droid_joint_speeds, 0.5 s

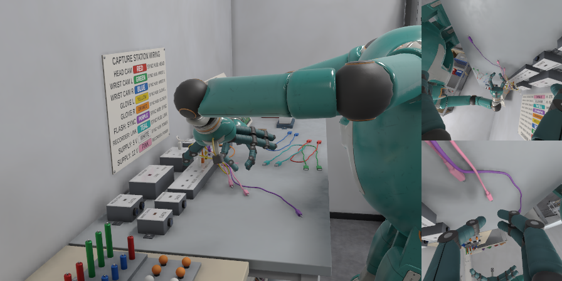R joints 71 41 -63 84 -69 68 40, 439 3 884, -29 60 -75, -96 -19 22, 20, tips 0 -19 145, 12 18 146, -12 18 147. L joints 52 86 -44 91 -41 81 22, 411 301 1001, -13 -73 -67, 97 6 -25, 126, tips 0 102 126, 12 -102 129, -12 -102 128. Torso joints 477. Base. Camera 208 1260 1275, 24 -94 -24, -97 -24 -3

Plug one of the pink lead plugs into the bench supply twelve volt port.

[-0.16, -0.08, 0.01, -0.12, 0.09, -0.09, -0.04, 0.85, 0.000, 0.000, 0.000, 0.000, 0.000, 0.000, 0.000, 0.000, 0.000, 0.00, 0.00, 0.00, 0.00, 0.00, 0.00, 0.00, 0.00, 0.000, 0.000, 0.000, 0.000, 0.000, 0.000, 0.000, 0.000, 0.000, 0.000, 0.000, 0.000, 0.000]
